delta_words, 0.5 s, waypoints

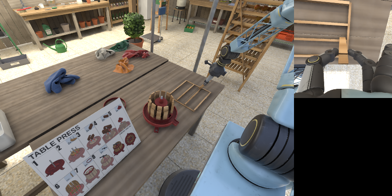R 485 639 852, -13 97 19, 69 -5 72, 25, tips 0 -25 176, 30 122 160, 0 23 178, -30 121 160. Camera 744, 1 70 72, 100 -2 0

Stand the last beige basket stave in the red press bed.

R up 6 away 1 tipnear 9 tipright 9 close 3t500502499i500500500m500497499r500500500
